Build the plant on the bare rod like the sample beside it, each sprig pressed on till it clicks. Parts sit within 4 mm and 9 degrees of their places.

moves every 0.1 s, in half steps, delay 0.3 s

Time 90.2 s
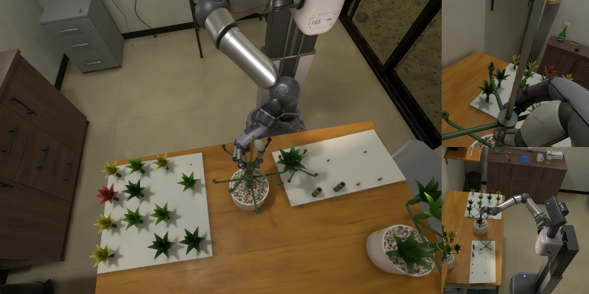C561 R510637307507581442401498486022t513521604i520554606m506556606r492536547e490589397

Rr500499504
Rr500499505
R502496503t500498500i500503500m499502500
R500484513r500499503
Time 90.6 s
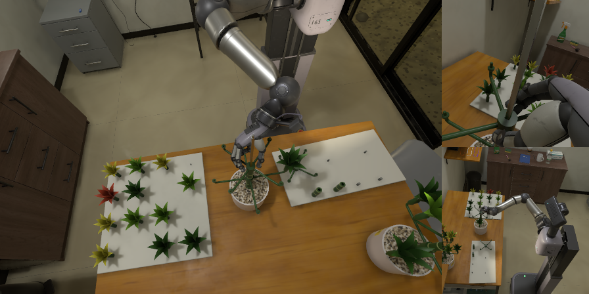C561 R510637307507581442401498486031t512517604i520560606m506561605r492535551e490589397

R499470524
R502458534
R509454541497498500500
R530450548494498499500
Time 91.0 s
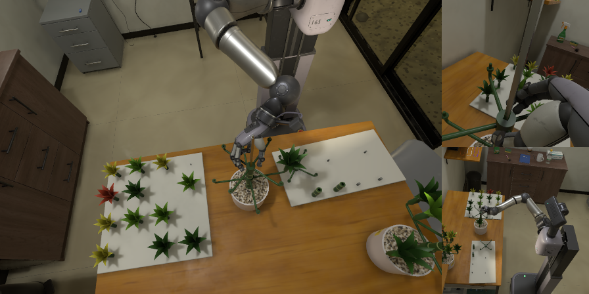C561 R510635308507581441401498486034t512516604i520563606m505563605r492534555e489589399

R553448555492496499500
R578448561489494499500
R595454565488494497500
R608476563483492495500
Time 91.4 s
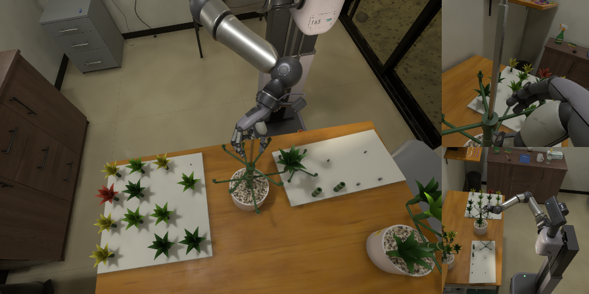C561 R512628315508579440401498486035t512516604i520563606m505563605r492534555e486587402

R613500556481492495500
R613532543479490496500e538498458
R610558533478490495500
R603580521475490494500
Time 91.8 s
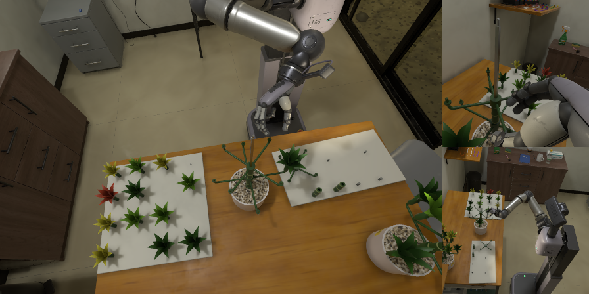C561 R529621326512574433402499482035t512516604i520563606m505563605r492534555e487584403

R595590511471492492500
R581590503467492490500
R569588497466492489500
R564594491467492488500
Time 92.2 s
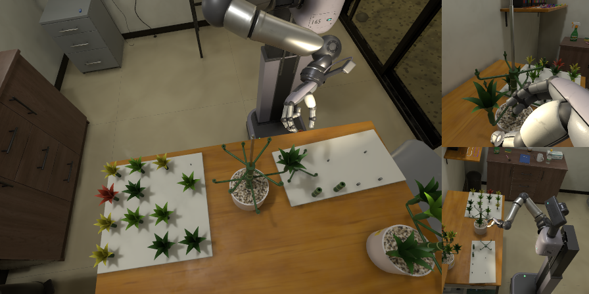C561 R548631331518563424403499476035t512516604i520563606m505563605r492534555e495584394

R566600487473492491500
R568608482479492493500
R569610481483492495500
R568610480488494494500
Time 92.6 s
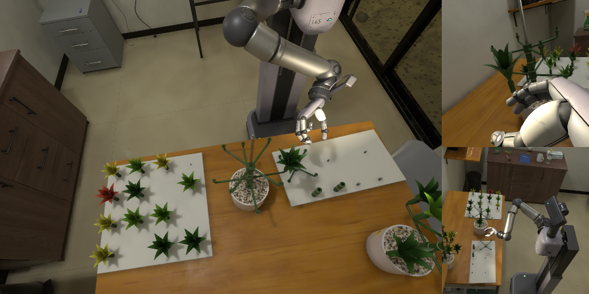C561 R562649329525544414404500472035t512516604i520563606m505563605r492534555e511595381

R568608480489494496500e580588485
R564602478492494496500e578588495
R558594477493494498500e567580504
R545572480496494498500
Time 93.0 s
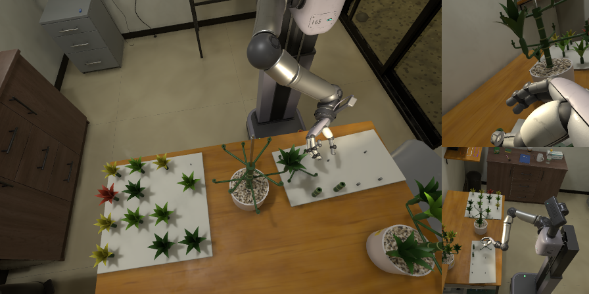C561 R572666325530536411405500468035t512516604i520563606m505563605r492534555e523606377

R533550484497496500500
R518526491
hold
hold
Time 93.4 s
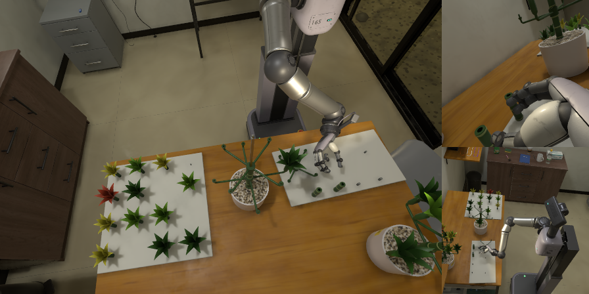C561 R582683321533531411406500465035t512516604i520563606m505563605r492534555e537622377

hold
hold
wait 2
R498498501
hold
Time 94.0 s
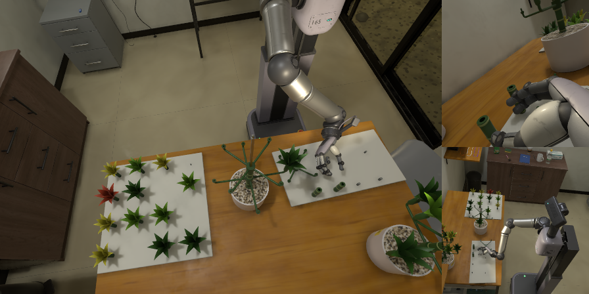C561 R583684320534531411406500465035t512516604i520563606m505563605r492534555e538623377

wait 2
R508506484499500498500
R514514466
R520520454
R518520455
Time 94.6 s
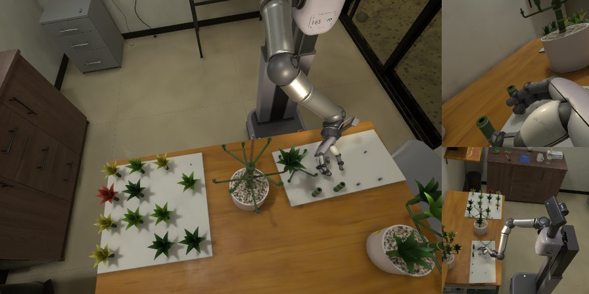C561 R583684320534531411406500465035t512516604i520563606m505563605r492534555e538623377

R517516464
R513510472
R508506484
hold
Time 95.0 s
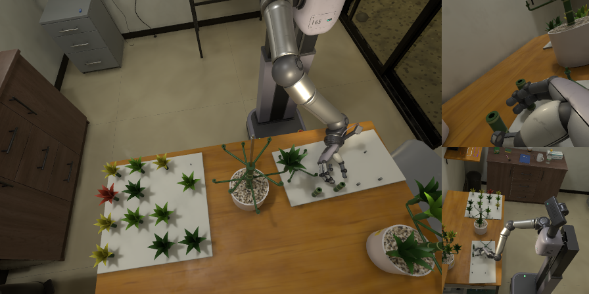C561 R586688312534531411406500465035t512516604i520563606m505563605r492534555e544627379

hold
Rt500505500i500495500m500496500
Ri500494500m500495500
Rt500505500i500494500m500495500
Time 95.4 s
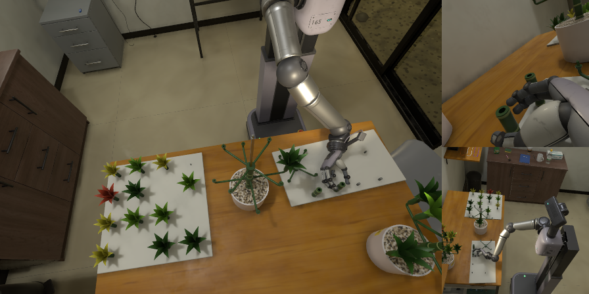C561 R587689309534531411406500465035t512516604i520563606m505563605r492534555e546628379

Rt500504500i500494500m500495500
Rt500504500i500494500m500495500
Rt500504500i500494500m500495500
Rt500504500i500494500m500495500
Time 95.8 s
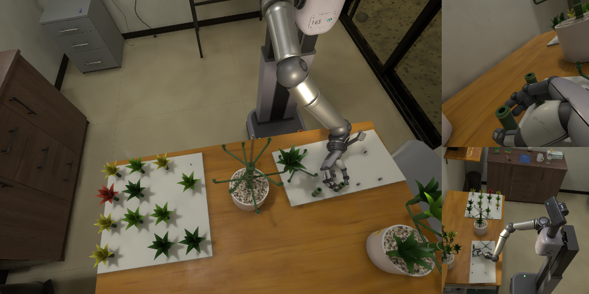C561 R587689309534531411406500465025t513520604i520557606m505558605r492534555e546628379

Rt500504500i500494500m500495500
R501498502t500502500i500493500m500495500
Rt500503499i499497499m500499499
Rt501508498i499497498m500498498r500500498
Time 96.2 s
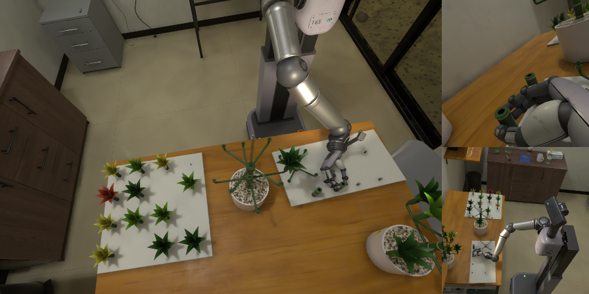C561 R587689309534531411406500465015t513524605i520551606m505553606r492534555e545628379

Rt501511497i499497498m500498498
R501496502t501511497i499495498m500496498r500500497
R501484502
R501468502m500495499r500500498
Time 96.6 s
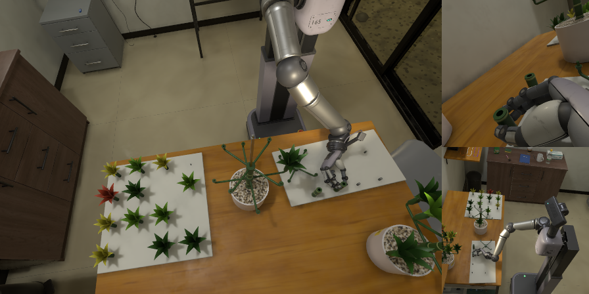C561 R587689309534531411406500465013t512525605i520549606m505551605r492534554e545628379

R501452502r500500498
R500442503
R496422508500498500500t501509498i499494498r500500498
R494400515
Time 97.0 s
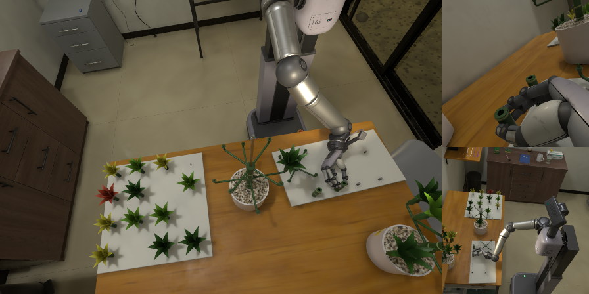C561 R587686309534531411406500465012t512525604i520549606m505551605r492534552e544625378

R492378522500496500500r500501498
R490368526
R488364530498496501500
R488364533498496501500
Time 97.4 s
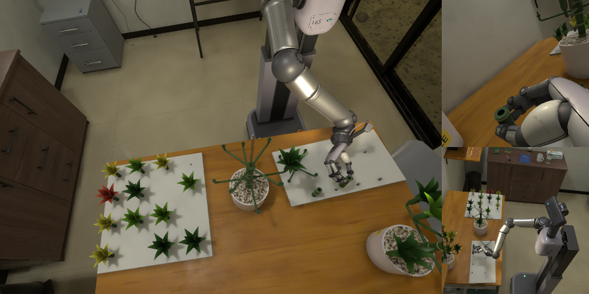C561 R587672310535531411407501464012t512525605i520549605m506551606r492534549e537613375

R487364535500494500500t502510497r500501499e438418515
R487364535500494500500e440424521
R486364537500494500500
R486364537497494500500
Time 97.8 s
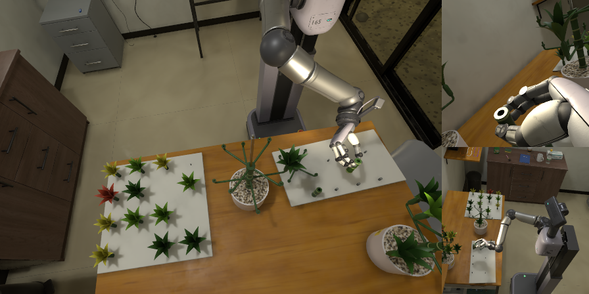C561 R585651315537531412408500462012t512525605i520549605m506551606r492535548e530601375

R486364537499494498500
R487366538500494500500
R486368537500494500500
R487374535
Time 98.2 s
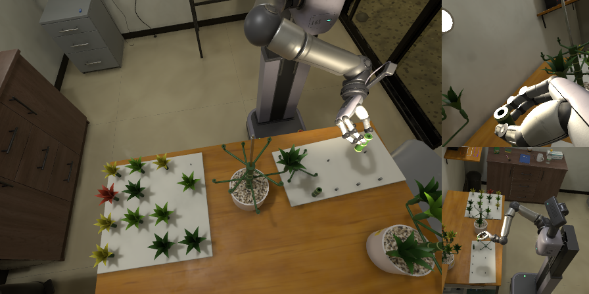C561 R582624322540531414409501458012t513525604i520549605m506551606r492536547e517584382

R491394530498496501500e468464533
R493418523500496500500
R497452515
R499476506
